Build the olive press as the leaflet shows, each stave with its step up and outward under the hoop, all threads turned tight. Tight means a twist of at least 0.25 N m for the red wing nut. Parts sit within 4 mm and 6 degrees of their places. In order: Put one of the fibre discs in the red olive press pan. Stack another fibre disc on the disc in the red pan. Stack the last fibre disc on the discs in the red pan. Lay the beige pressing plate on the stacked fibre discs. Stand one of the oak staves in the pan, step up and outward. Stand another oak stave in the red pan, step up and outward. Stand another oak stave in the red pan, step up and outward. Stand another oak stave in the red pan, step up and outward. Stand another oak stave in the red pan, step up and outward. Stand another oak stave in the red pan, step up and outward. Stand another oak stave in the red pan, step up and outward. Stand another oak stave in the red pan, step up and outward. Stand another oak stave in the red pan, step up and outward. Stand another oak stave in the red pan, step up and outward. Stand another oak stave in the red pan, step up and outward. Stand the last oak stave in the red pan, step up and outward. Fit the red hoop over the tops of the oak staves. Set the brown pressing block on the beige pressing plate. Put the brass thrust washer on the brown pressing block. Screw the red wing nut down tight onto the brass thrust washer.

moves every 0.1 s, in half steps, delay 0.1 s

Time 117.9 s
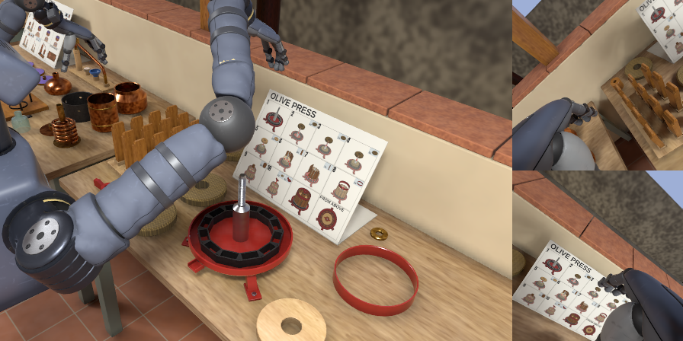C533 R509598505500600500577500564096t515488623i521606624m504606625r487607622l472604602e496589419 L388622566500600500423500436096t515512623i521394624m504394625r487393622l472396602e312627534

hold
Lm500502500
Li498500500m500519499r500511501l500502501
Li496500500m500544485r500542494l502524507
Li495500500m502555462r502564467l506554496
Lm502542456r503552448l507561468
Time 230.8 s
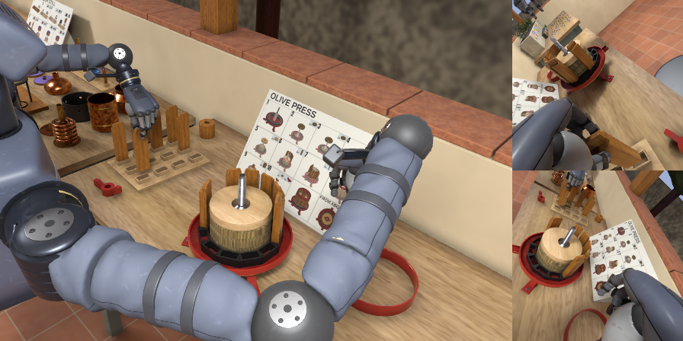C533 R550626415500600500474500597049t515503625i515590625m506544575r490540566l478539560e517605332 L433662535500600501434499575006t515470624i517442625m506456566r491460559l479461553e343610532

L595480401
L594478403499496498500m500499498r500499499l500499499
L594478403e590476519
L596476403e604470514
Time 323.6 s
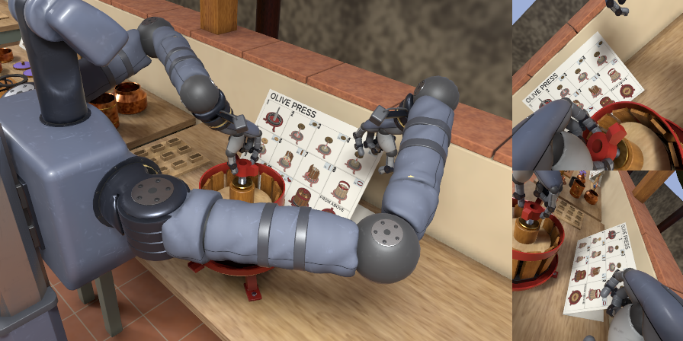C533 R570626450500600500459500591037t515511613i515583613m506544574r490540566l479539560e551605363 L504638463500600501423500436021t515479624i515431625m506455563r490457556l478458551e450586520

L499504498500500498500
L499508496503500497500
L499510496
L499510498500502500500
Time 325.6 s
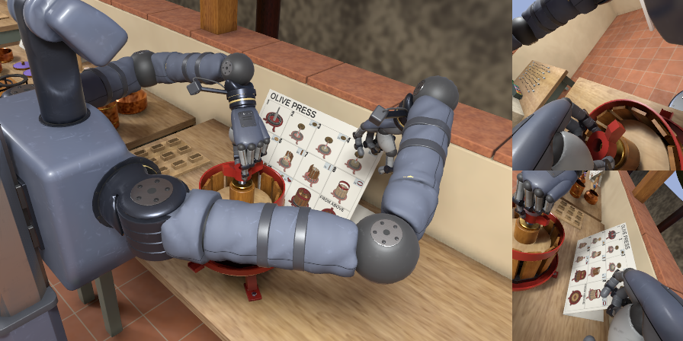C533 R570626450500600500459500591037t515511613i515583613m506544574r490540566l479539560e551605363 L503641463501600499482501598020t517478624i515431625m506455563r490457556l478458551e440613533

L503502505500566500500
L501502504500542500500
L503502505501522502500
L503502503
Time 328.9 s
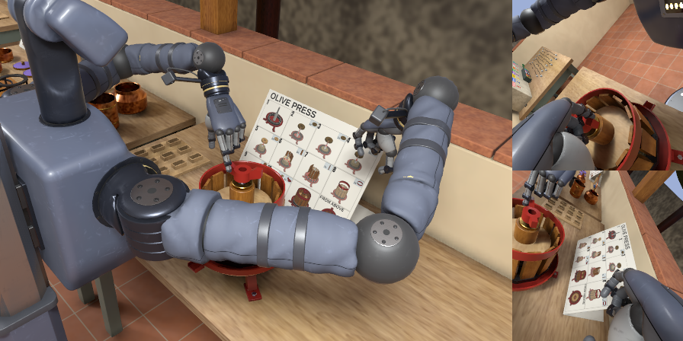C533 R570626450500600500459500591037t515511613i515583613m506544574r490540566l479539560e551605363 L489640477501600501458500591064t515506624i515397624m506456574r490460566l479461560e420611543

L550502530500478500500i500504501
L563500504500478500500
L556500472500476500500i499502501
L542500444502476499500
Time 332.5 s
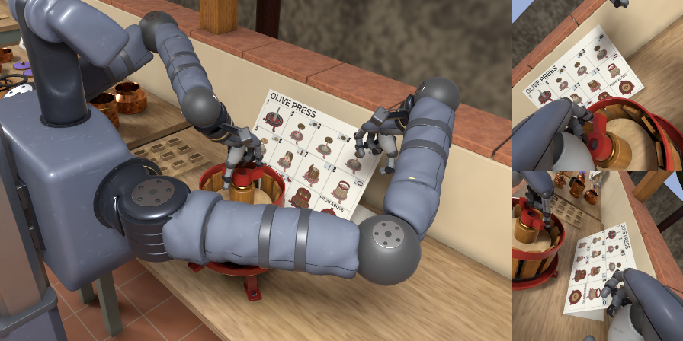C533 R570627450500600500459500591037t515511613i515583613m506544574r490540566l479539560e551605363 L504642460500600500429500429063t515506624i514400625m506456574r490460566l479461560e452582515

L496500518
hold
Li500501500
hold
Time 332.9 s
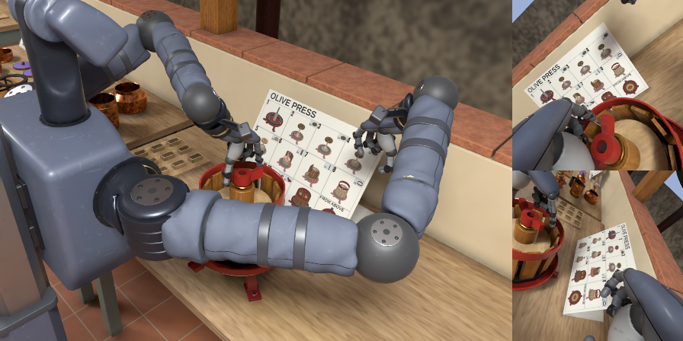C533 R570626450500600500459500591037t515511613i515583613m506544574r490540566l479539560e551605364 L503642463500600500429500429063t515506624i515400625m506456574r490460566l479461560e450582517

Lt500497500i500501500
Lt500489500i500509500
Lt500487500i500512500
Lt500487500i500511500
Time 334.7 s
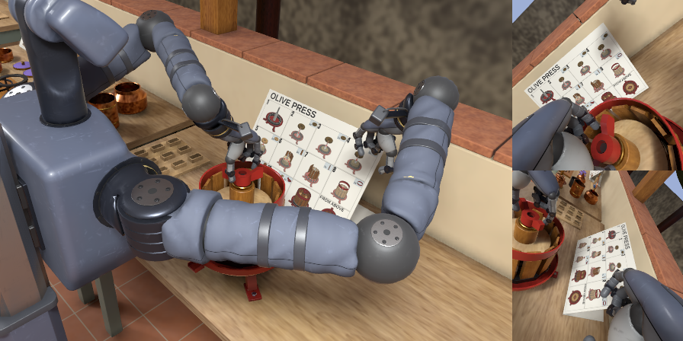C533 R570626450500600500459500591037t515511613i515583613m506544574r490540566l479539560e551605364 L503642463500600500429500429036t515488624i515418626m506456575r490460566l479461560e450582517

L500500500500520500500
L498500500500538500500
L498500501500556500500
L498500501500568500500
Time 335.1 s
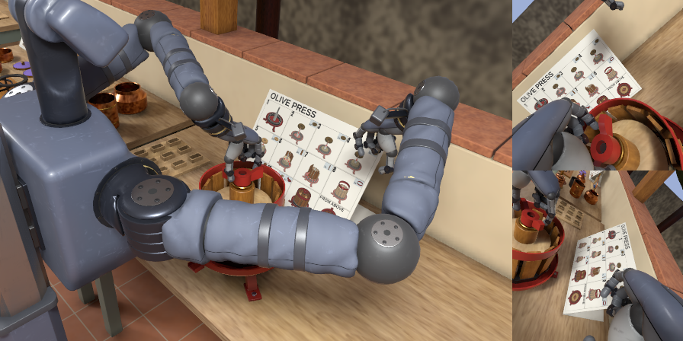C533 R570626450500600500459500591037t515511613i515583613m506544574r490540566l479539560e551605363 L503642463500600500419500441036t515488624i515418626m506456575r490460566l479461560e447583520

L500500502500572500500e452522548
L500500500500572500500
L500500500500572500500
L500502502500572500500t498500500
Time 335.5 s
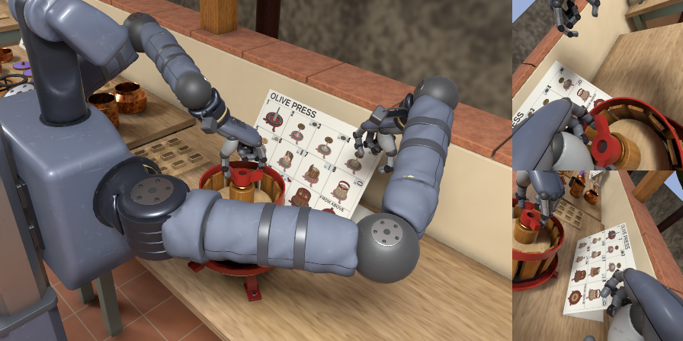C533 R570626450500600500459500591037t515511613i515583613m506544574r490540566l479539560e551605363 L503642463500600501401500488036t516489624i515418626m506456575r490460566l479461560e438588530

L500502502500574500500
L500500502498574500500
L500500502498572501500
L500502502500572502500t497501500
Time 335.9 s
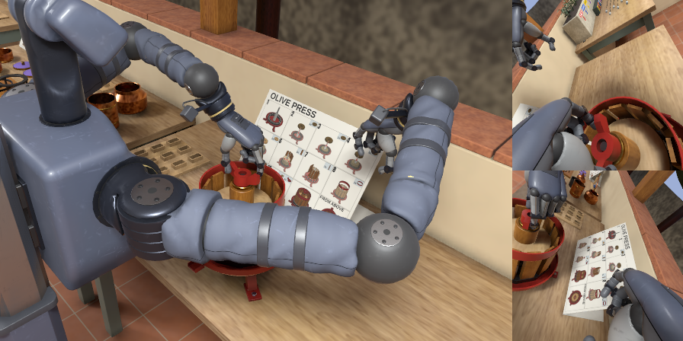C533 R570626450500600500459500591037t515511613i515583613m506544574r490540566l479539560e551605363 L503642463500600501409500541036t516488624i515418626m506456575r490460566l479461560e431595537

L500502500500574500500
L502500500500574500500
L500500500500574502500
L500502500500574502500t496500500e535530481
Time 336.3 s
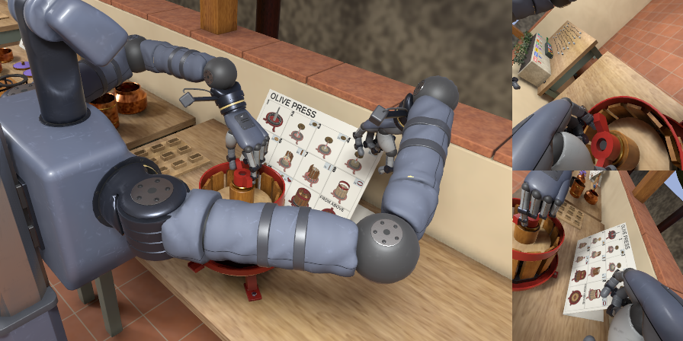C533 R570626450500600500459500591037t515511613i515583613m506544574r490540566l479539560e551605363 L503642463500600501442500581037t517489625i515418626m506456575r490460566l479461560e433604537

L500502500500574502500t494500500
L498502500500576500500t491500500i502501500
R500500500 L500500500500500500500i503501500
Lt489497499i503505500m500500499r500500499l500500499
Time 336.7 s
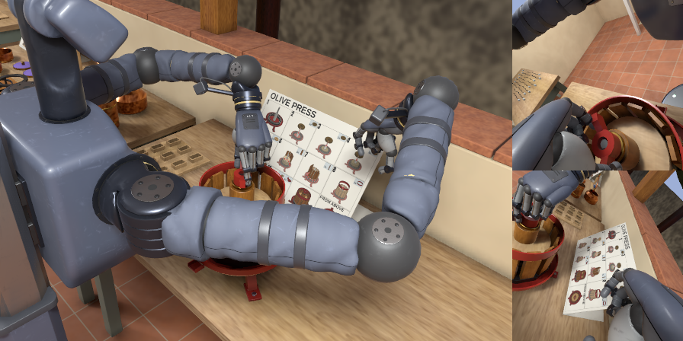C533 R570627450500600500459500591037t515511613i515583613m506544574r490540566l479539560e551604363 L504642463500600500489500599037t525488625i512416625m506456575r490460566l479461560e441610532

Lt492490499i502508500m500500497r500500497l501500497
Lt497487498i501512499
Li502513499m500500497r500500497
Lt497491499i502510499m500500497r500500497l501500497
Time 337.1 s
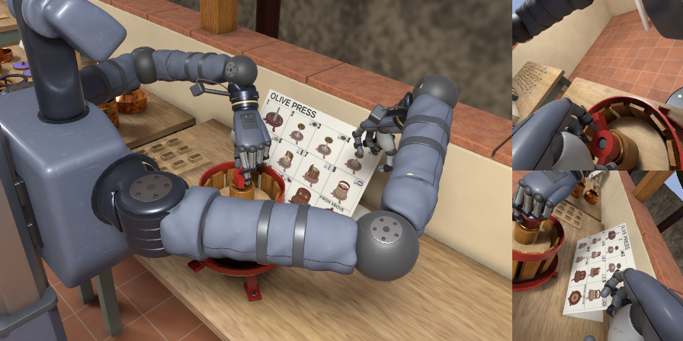C533 R570626451500600500459500591037t515511613i515583613m506544574r490540566l479539560e551604363 L503643463500600500476500597033t519486624i514420625m506456572r490460564l479461558e439609534

R498498500 L499498498500508500500t495495500i501503500m500500497r500500497
L499498498500518500500t495498500i501500500m500500497r500500497
L500498498500528500500t495499500i501499500m500500497r500499498l500499498e517500490
L499498498500534500500t494500500i502499501l500499499
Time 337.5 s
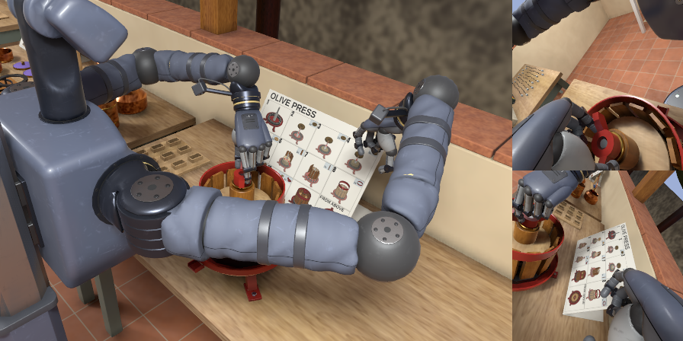C533 R570626451500600500459500591037t515511613i515583613m506544574r490540566l479539560e551604363 L504642464500600500481500598030t522485624i513423625m506456569r490460561l479461555e440610533

L498500500500500500500t491501500i502499501m500500501r500499500l500499500
L496500499r500499502l500500502
Li502499500m500500502
hold
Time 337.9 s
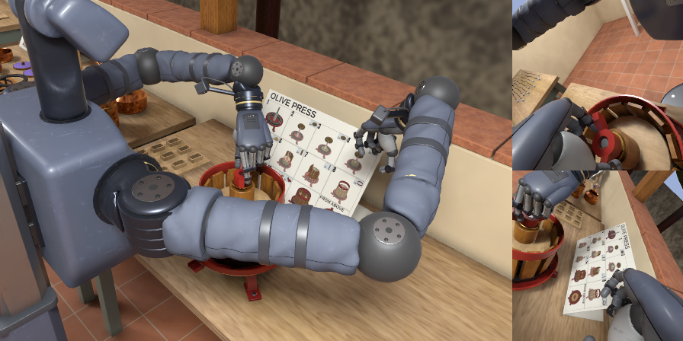C533 R570626450500600500459500591037t515511613i515583613m506544574r490540566l479539560e551604363 L504642464500600500484500599032t524486624i513421625m506456568r491459560l479460555e440609533

hold
L500500498500502500500
L500500500500488500500i502499500m500500501r499501501l500500501
L500496500500476500500t492501500m500500502
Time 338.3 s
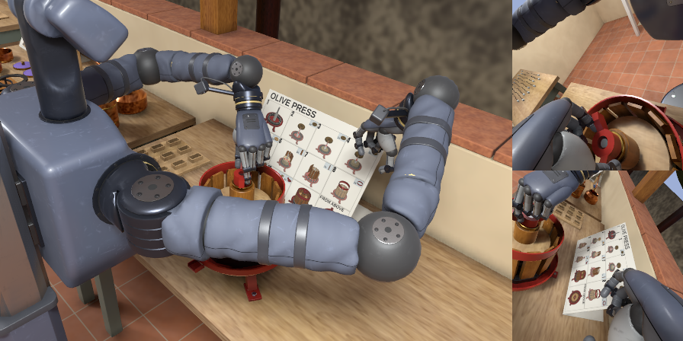C533 R570626450500600500459500591037t515511613i515583613m506544574r490540566l479539560e551604363 L504642464500600500483500599032t524486624i513421625m506456569r491459562l479460556e440609533

L500486500500482500500t493501500i501498500r500500501
L500472500m500500502r500500501
L500458500r500500501l501501501
L496450501t497500500r500500501
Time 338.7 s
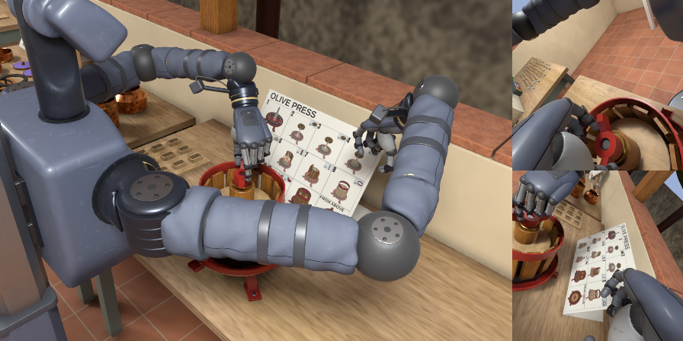C533 R570626450500600500459500591037t515511613i515583613m506544574r490540566l479539560e551604363 L504640464500600500472500596034t518487625i515420625m506456571r490459563l478460557e438607534

L477452509t498502500i500498500m500500503r500500502l500501502
L450458519r500500502l500500502e460478524
L421456531r500500502e435476534
L400452541e415478540
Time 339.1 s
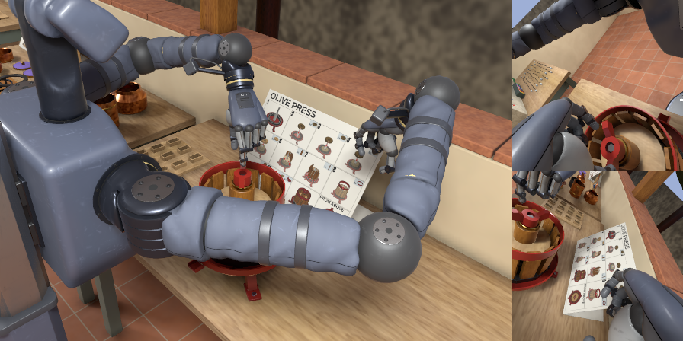C533 R570626450500600500459500591037t515511613i515583613m506544574r490540566l479539560e551604363 L499630465500600500472500596036t515488625i515418625m506456574r490460565l479461559e435603536

L389450544500500500500
L390446542
L399452538
L412458533
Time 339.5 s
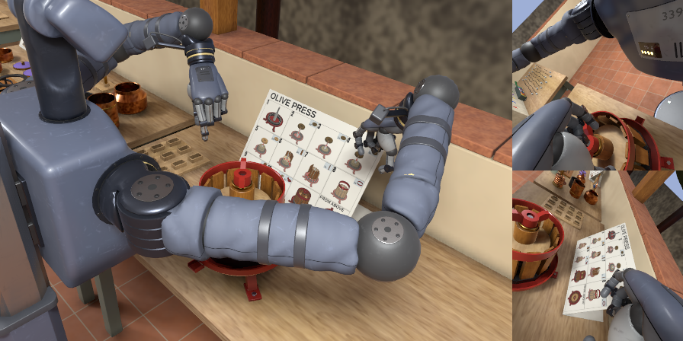C533 R570626450500600500459500591037t515511613i515583613m506544574r490540566l479539560e551604363 L477619474501600500472500596037t515489625i515418625m506456574r490460566l479461560e415599544

L437472524
L461484516
L484492509
hold
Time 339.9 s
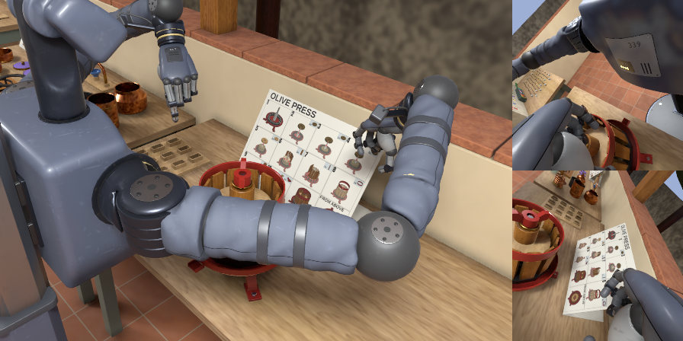C533 R570626450500600500459500591037t515511613i515583613m506544574r490540566l479539560e551604363 L462613480501600500472500596037t515489625i515418625m506456574r490460566l479461560e402599547

hold
hold
hold
hold
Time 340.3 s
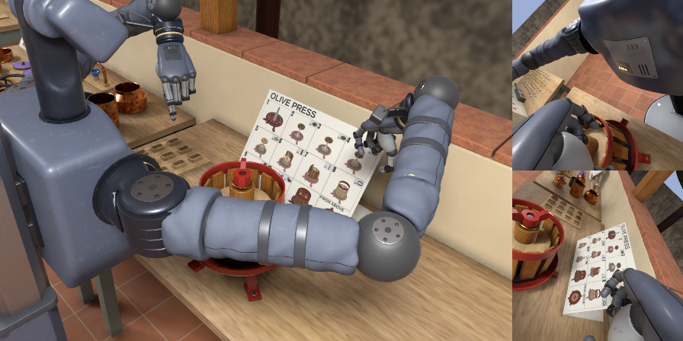C533 R570626450500600500459500591037t515511613i515583613m506544574r490540566l479539560e551604363 L462612480500600500472500596037t515489625i515418625m506456574r490460566l479461560e402599547

hold
hold
hold
hold
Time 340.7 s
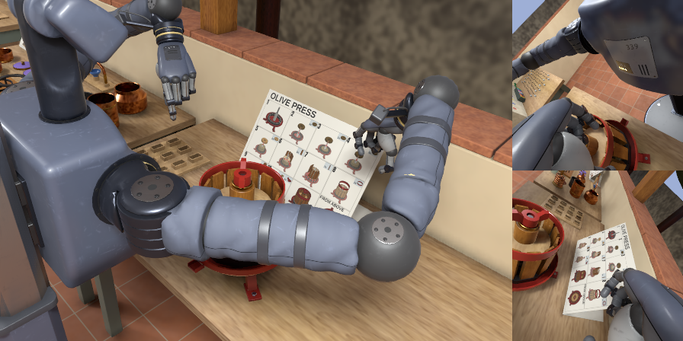C533 R570626450500600500459500591037t515511613i515583613m506544574r490540566l479539560e551604363 L462612480500600500472500596037t515489625i515418625m506456574r490460566l479461560e402599547

hold
hold
hold
hold
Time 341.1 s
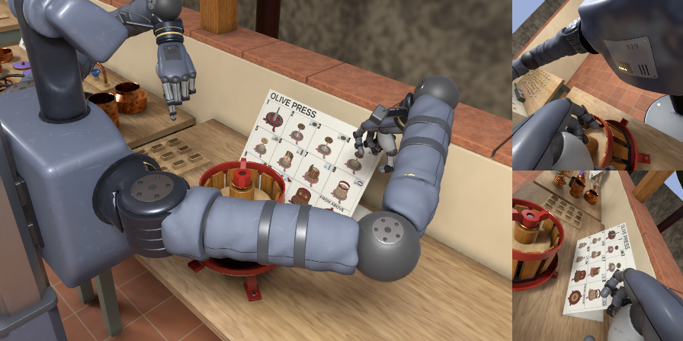C533 R570626450500600500459500591037t515511613i515583613m506544574r490540566l479539560e551604363 L462612480500600500472500596037t515489625i515418625m506456574r490460566l479461560e402599547

done
